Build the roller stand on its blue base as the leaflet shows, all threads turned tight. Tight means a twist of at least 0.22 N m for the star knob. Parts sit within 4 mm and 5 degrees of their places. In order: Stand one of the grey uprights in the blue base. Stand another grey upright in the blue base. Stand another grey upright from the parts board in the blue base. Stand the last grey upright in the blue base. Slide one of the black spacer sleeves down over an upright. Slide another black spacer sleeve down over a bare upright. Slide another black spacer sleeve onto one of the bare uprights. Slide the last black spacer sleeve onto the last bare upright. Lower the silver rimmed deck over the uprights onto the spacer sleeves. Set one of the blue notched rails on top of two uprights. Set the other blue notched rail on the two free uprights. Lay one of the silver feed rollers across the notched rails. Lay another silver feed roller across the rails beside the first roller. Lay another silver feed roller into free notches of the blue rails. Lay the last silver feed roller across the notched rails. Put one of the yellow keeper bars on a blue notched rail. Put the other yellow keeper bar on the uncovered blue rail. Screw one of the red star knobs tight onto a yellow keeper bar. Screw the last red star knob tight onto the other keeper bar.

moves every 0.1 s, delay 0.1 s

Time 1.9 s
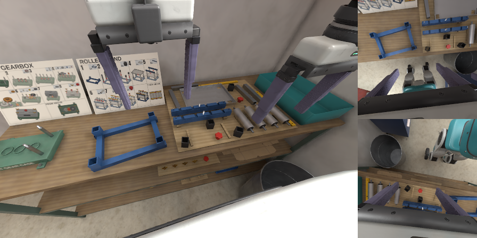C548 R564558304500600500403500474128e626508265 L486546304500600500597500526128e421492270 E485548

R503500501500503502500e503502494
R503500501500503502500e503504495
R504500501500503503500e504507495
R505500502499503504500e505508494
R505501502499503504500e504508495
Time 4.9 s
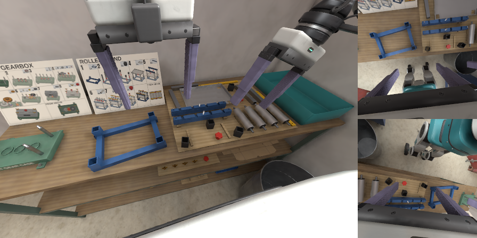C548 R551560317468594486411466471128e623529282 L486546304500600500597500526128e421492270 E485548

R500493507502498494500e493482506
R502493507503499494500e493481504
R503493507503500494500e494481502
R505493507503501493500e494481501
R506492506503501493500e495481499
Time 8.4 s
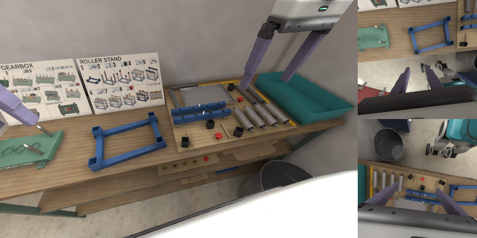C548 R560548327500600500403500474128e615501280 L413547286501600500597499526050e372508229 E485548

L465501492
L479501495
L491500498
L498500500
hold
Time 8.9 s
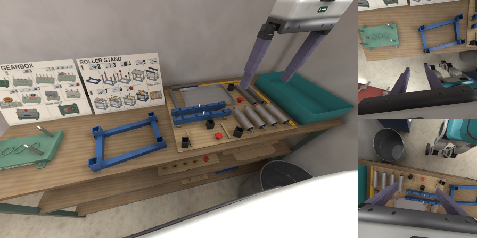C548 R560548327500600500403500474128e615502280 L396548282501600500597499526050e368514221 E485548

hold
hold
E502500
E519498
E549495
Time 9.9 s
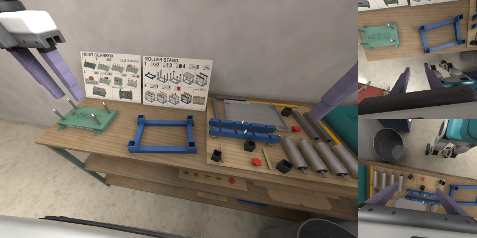C546 R595549291500600500401500517128e626502226 L428549320500600500599500483050e376514276 E510546

hold
hold
hold
hold
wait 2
R498505507501500500460
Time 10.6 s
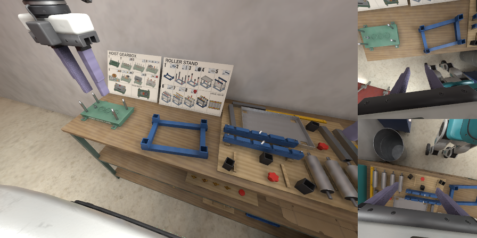C545 R601549281500600500404500527128e625503213 L437549326500600500596500473050e381515288 E515545

R496512515502500500460
R493521528504499499460
R490530540507499498500
R488535548509499498500e494498525
R487536551510499498460
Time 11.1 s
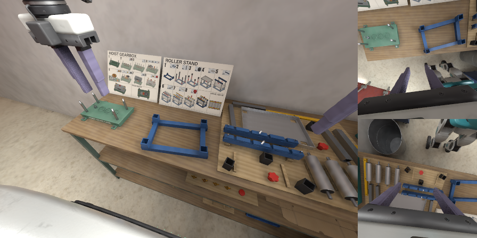C545 R597560295502600507403500526101e624502220 L437549326500600500596500473050e381515287 E515545

R487536552511499498460
R487536552511499498471
R487535552511499498500
R487535552511499498500e487505534
R487535553511499497500
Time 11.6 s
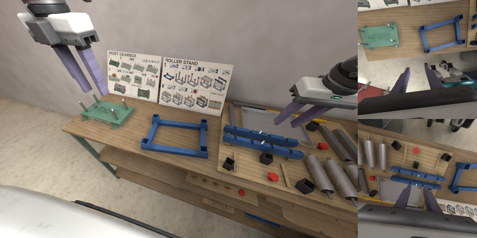C545 R590579323506597525403500524042e619504238 L437549326500600500596500473050e381515288 E515545

R487535553511499497500
R486535553511499498500
R486534553511499498500e483526535
R487534552511499498500e482530534
R487534551510499498500
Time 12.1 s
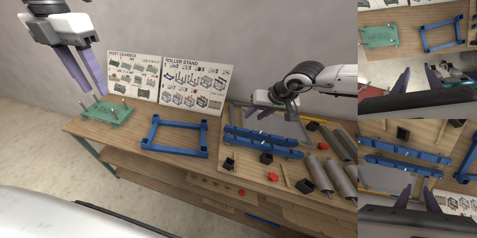C545 R583599352509590542402500522042e609512258 L437549326500600500596500473050e381514288 E515545

R488532547510499498500
R489530541509500498500
R493522529507500499500
R497514517505500499500
R500507508504500499500
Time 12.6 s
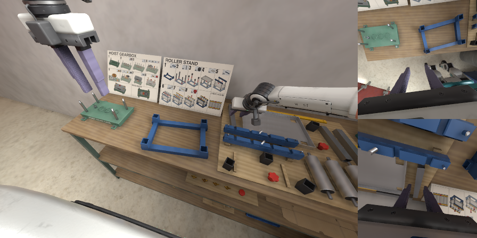C545 R577614372512584554402500521042e597527272 L437549326500600500596500473050e381515287 E515545

R500504503
R500502501
hold
hold
hold
R500505500
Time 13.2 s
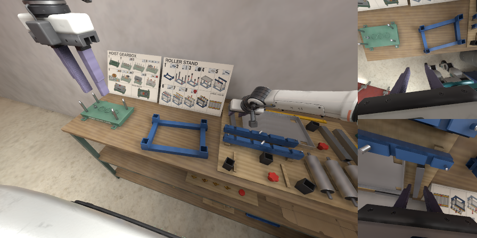C545 R577616374512582556402500521042e596529274 L437549326500600500596500473050e381515288 E515545

R500511500
R500518500
R500521500501499500500
R500517500e502516500
R500511500500500500500e503514498
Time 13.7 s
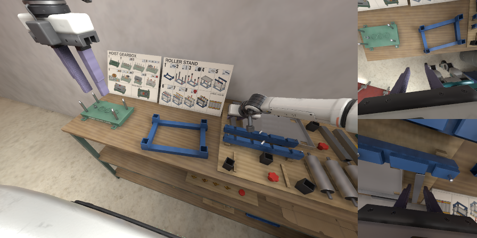C545 R577624373512582556402500520042e595533274 L437549326500600500596500473050e381515287 E515545

R501506500
R500504500500500500460
R499502500500500500460
R499501500500500500460
R500500500
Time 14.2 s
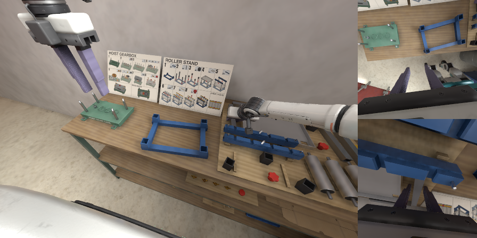C545 R577626374512582556402500521039e596537274 L437549326500600500596500473050e381515288 E515545

R500500500500500500472
hold
R500498500
R500492500
R500484500
R499479500500501502500
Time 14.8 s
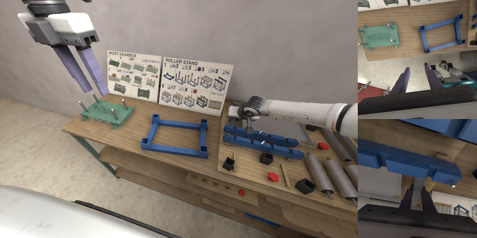C545 R577625373512582556402500520025e596536274 L437549326500600500596500473050e381515287 E515545

R496478500499503505500
R489473497495508510500
R480465493491511515500
R470459486489513519500
R465457478488515520500
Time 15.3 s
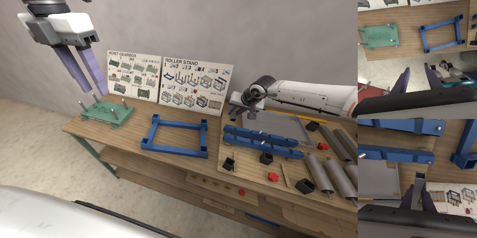C545 R571610371502589545407485534025e597530273 L437549326500600500596500473050e381515287 E515545

R464459473487515521500
R464462471487515521500
R466466468487516521500
R466469466486516520500
R468473465486516520500
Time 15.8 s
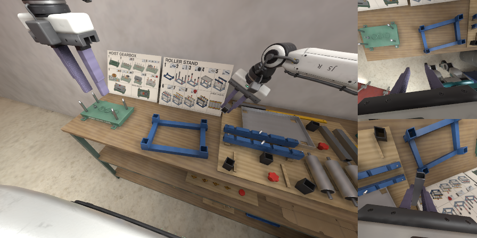C545 R551590355476594524432466565025e599523271 L437549326500600500596500473050e381515287 E515545

R469476465486516520500e514496489
R471479465485516520500e516497486
R473482465485517520500
R475485466485517520500
R478489467485517520500
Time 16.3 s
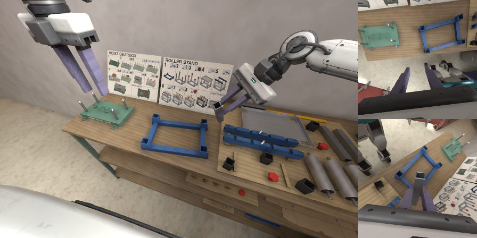C545 R535578336447584511469469590025e607521264 L437549326500600500596500473050e381515287 E515545

R480493468485517519500
R482497469485517519500
R486502473486516518500
R491505479487514515500
R495505487491510511500
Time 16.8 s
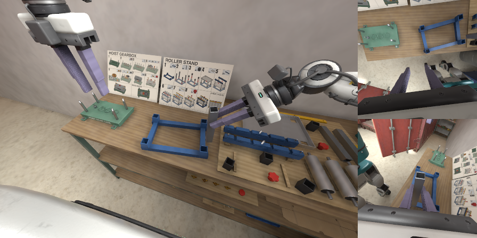C545 R526577320424564511506490599025e619529252 L437549326500600500596500473050e381515288 E515545

R498505494495506507500
R499504498497503503500
R500502499498501501500e500499500
Re500498500
hold
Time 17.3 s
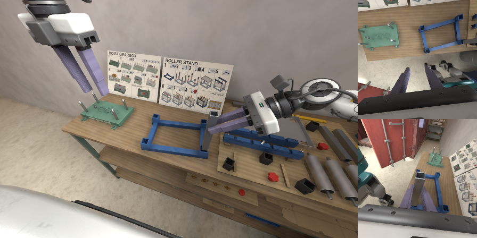C545 R525579317419558513515500599025e622534248 L437549326500600500596500473050e381515287 E515545

hold
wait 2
R500501501501500501500
R500503501
R500506501
R500507500
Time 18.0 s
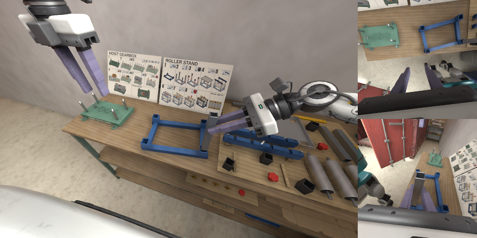C545 R525580318419557513515499599025e622534248 L437550326500600500596500473050e381515287 E515545

R500509499500500501500
R500511499
R500514500
R500516501
R500515500
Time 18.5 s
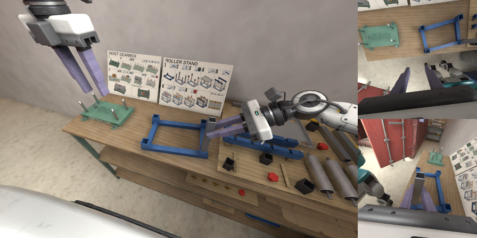C545 R524587318419557513515499599025e622537248 L437550326500600500596500473050e381515287 E515545

R500512500
R500508500
R500503500
R500501500
hold
hold
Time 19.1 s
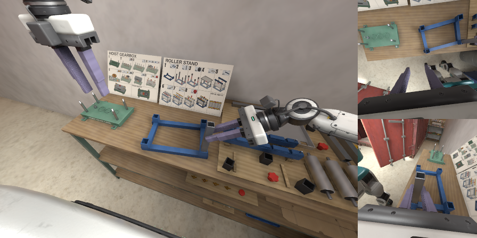C545 R525592318419557513515499599025e621540248 L437550326500600500596500473050e381515287 E515545

R500499500
hold
hold
hold
R500500500500500500520
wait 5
R503499499
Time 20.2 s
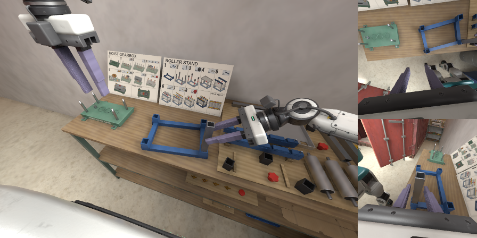C545 R525592318419557513515499599045e621540248 L437550326500600500596500473050e381515287 E515545

R509495498
R516489497
R523484496
R528484497500502499497
R533491500499508499500
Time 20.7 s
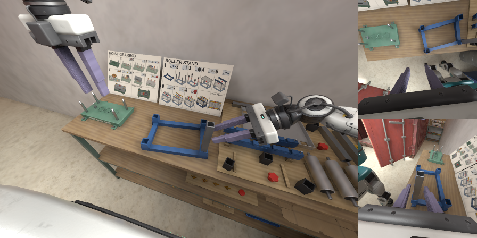C545 R531588317419557513516499599045e624539244 L437550326500600500596500473050e381515287 E515545

R540500502498513499500
R551508504498517499500
R560511506498519499500e512498461
R564513505498520499500e509498463
R564514506498520498500
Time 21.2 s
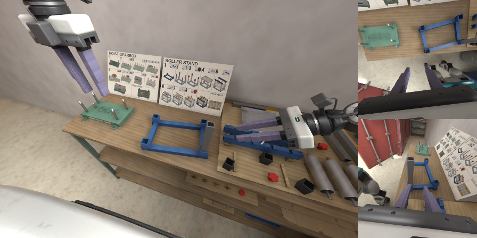C545 R556588318426559532540501592042e631538226 L437550326500600500596500473050e381515287 E515545

R564515506498520498500
R565514506498519499500
R565513505498519499500
R565514505498519498500
R565514505497519498500
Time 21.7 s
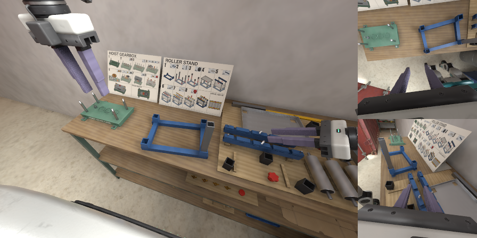C545 R592595321443562554571503570042e633539211 L437549326500600500596500473050e381515287 E515545

R565513505497520498500
R566512504498520498500
R566512503498519498500e501498498
R566513504498519498500e500498503
R566512505498520498500e500500507
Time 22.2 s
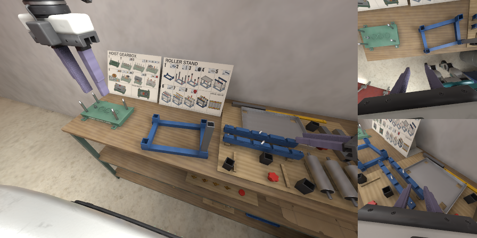C545 R628603323467566568591504540042e633539207 L437549326500600500596500473050e381515288 E515545

R566513503498520499500e500501510
R566512502498520498500
R566513502498520498500
R565514502498520498500
R560514502498519498500
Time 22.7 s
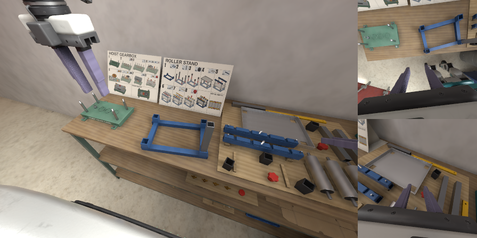C545 R664609325495569572600502504042e633540214 L437550326500600500596500473050e381515288 E515545

R550512501498517498500
R533511500499513499500
R518508501499508499500
R508506501499505499500
R503503501
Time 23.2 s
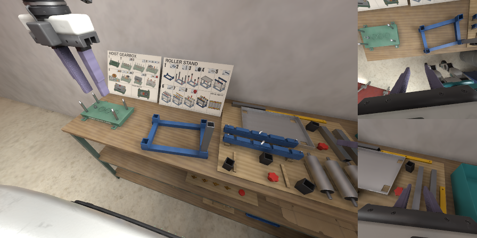C545 R687615325515571569597501478042e631544224 L437550326500600500596500473050e381515287 E515545

R501501500
hold
hold
R500505501500501500500
R500511501
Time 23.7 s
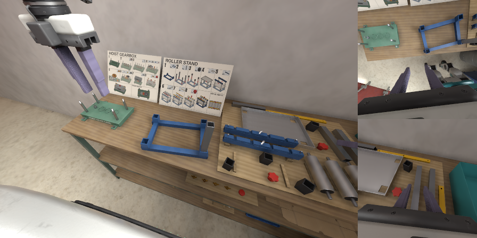C545 R688616325517571568597500476042e631544225 L437550326500600500596500473050e381515287 E515545

R500517501
R500520501
R500516500
R500511500
R500506500
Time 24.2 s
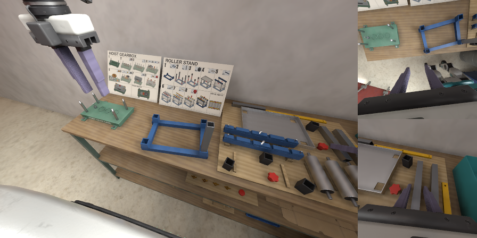C545 R688625326518571568597500475042e629549228 L437550326500600500596500473050e381515287 E515545

R500503500500500500460
R500501500500500500460
R500500500500500500460
hold
R500500500
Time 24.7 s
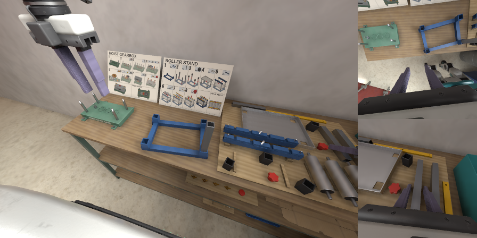C545 R688626326518571568597500475032e629550228 L437550326500600500596500473050e381515287 E515545

R500500500500500500476
R500499500
R500492500
R500483500
R497471502501501500500
R490465503501502501500
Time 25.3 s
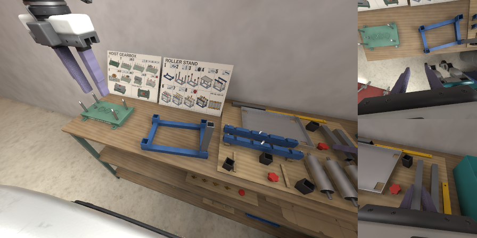C545 R688623326517572568597500475025e629548227 L437550326500600500596500473050e381515287 E515545

R478466506500504503500
R467470509498506505500e503469491 Le500500500
R459474511497508507500e501472497
R455476512497509509500e500483497
R450478513497511511500e499488501
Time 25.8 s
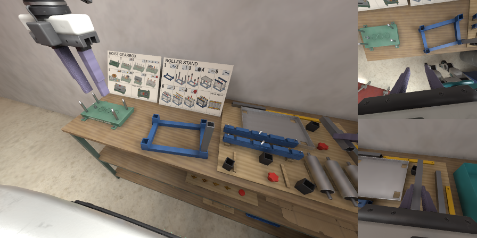C545 R674607329519575563594505466025e631533222 L437550326500600500596500473050e381515287 E515545

R446479514497513512500
R443480515496513513500
R441481515496513514500
R440482515496514515500
R440484514495514516500
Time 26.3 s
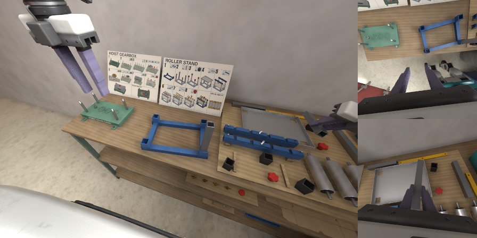C545 R645597337514584552580521444025e629525228 L437550326500600500596500473050e381515287 E515545

R440484514494513517500e486484529
R439484513494513518500
R439484513493513518500
R438485513493513519500
R437486513492513519500
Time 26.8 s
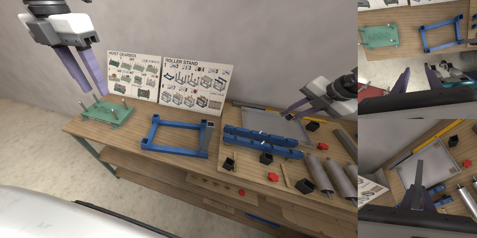C545 R611588344497592538553534423025e621518244 L437549326500600500596500473050e381515287 E515545

R437485513492512519500
R437485513491512520500
R437485513490511521500e476500528
R436487512489511521500
R436487512489511520500
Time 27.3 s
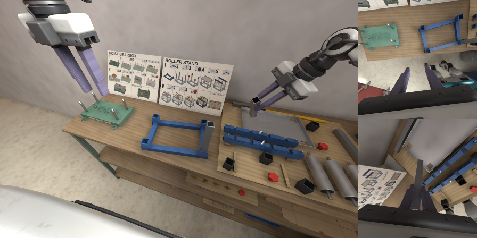C545 R576581351468592525520532407025e609517260 L437549326500600500596500473050e381515287 E515545

R436489512488510520500
R437490512488510520500
R441495511488509518500
R449500509490508516500
R465504506492506512500
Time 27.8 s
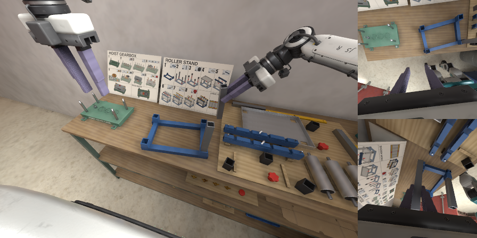C545 R542576357440579513493511401025e594524274 L437549326500600500596500473050e381515287 E515545

R482505504495504508500
R493504502498503504500
R498503500499501502500
hold
hold
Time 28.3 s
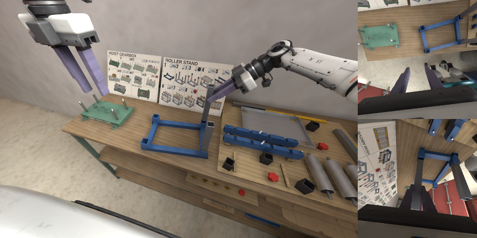C545 R531579359430571511485500401025e589529278 L437549326500600500596500473050e381515287 E515545

hold
hold
hold
R501501500500501501500
R501503500
R501505500
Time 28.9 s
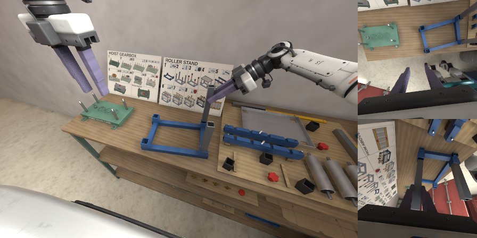C545 R532580359430570511484500401025e589530278 L437549326500600500596500473050e381515287 E515545

R501507500
R501509499
R500511499
R500514500
R500516500
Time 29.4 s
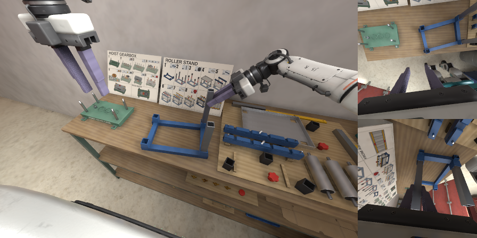C545 R532585359430570511484500401025e590532277 L437549326500600500596500473050e381515287 E515545

R500515500
R500512500
R500508499
R500503500
R501501500
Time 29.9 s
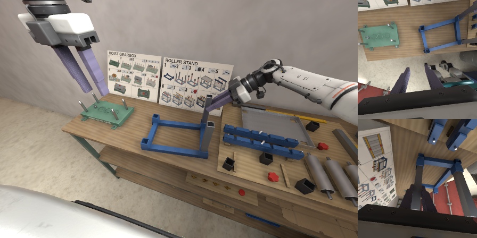C545 R532592359430570511484500401025e589536278 L437549326500600500596500473050e381515287 E515545

hold
hold
R500499500
hold
hold
hold
R500500500500500500520
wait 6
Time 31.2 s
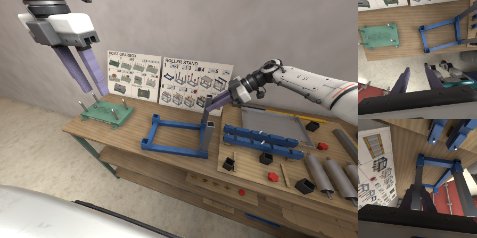C545 R532592359430570511484500401025e589536278 L437549326500600500596500473050e381515288 E515545

hold
hold
hold
R503499500
R509495499
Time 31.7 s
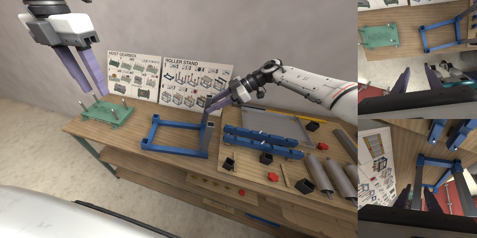C545 R532592359430570511484500401045e589536278 L437549326500600500596500473050e381515288 E515545

R516489497500500500491
R523484496
R529485494502499498500
R535493492504495493500
R542502489507491489500
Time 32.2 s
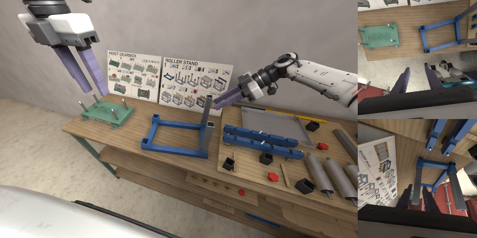C545 R542586358430571511485501401036e594533275 L437549326500600500596500473050e381515287 E515545

R551509485509489486500
R560512482510488484500
R563514481509488483500
R563514482509488484500
R563515482509488484500
